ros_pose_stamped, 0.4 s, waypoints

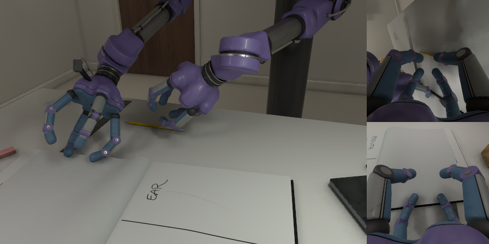R 923 -152 52, 81 24 -54, -17 -78 -60, 77, tips 0 -50 179, 50 0 179, 2 47 178, -47 -2 178. L 683 -90 60, 6 -77 -64, -74 39 -54, 40, tips 0 31 177, 28 0 177, 0 -28 177, -28 0 177. Camera 1275 426 430, -70 -54 -46, -59 81 -4
right_pose: {position: {x: 0.9229, y: -0.1520, z: 0.0516}, orientation: {x: -0.850, y: 0.220, z: -0.412, w: 0.245}}
right_gripper: {position: 0.0766}
right_thumb: {thumb_x: 0.0000, thumb_y: -0.0495, thumb_z: 0.1788}
right_index: {index_x: 0.0496, index_y: 0.0000, index_z: 0.1790}
right_middle: {middle_x: 0.0016, middle_y: 0.0467, middle_z: 0.1778}
right_ring: {ring_x: -0.0470, ring_y: -0.0023, ring_z: 0.1781}
left_pose: {position: {x: 0.6832, y: -0.0898, z: 0.0597}, orientation: {x: 0.380, y: -0.822, z: 0.398, w: 0.148}}
left_gripper: {position: 0.0395}
left_thumb: {thumb_x: 0.0000, thumb_y: 0.0314, thumb_z: 0.1774}
left_index: {index_x: 0.0277, index_y: 0.0000, index_z: 0.1770}
left_middle: {middle_x: 0.0000, middle_y: -0.0277, middle_z: 0.1770}
left_ring: {ring_x: -0.0277, ring_y: 0.0000, ring_z: 0.1770}

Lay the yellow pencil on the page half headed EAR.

right_pose: {position: {x: 0.9216, y: -0.1514, z: 0.0444}, orientation: {x: -0.849, y: 0.219, z: -0.414, w: 0.244}}
right_gripper: {position: 0.0827}
right_thumb: {thumb_x: 0.0000, thumb_y: -0.0497, thumb_z: 0.1788}
right_index: {index_x: 0.0494, index_y: 0.0000, index_z: 0.1791}
right_middle: {middle_x: -0.0017, middle_y: 0.0528, middle_z: 0.1796}
right_ring: {ring_x: -0.0523, ring_y: 0.0017, ring_z: 0.1798}
left_pose: {position: {x: 0.6864, y: -0.1129, z: 0.0484}, orientation: {x: 0.384, y: -0.820, z: 0.398, w: 0.145}}
left_gripper: {position: 0.0458}
left_thumb: {thumb_x: 0.0000, thumb_y: 0.0338, thumb_z: 0.1786}
left_index: {index_x: 0.0326, index_y: 0.0000, index_z: 0.1788}
left_middle: {middle_x: 0.0000, middle_y: -0.0326, middle_z: 0.1788}
left_ring: {ring_x: -0.0326, ring_y: 0.0000, ring_z: 0.1788}
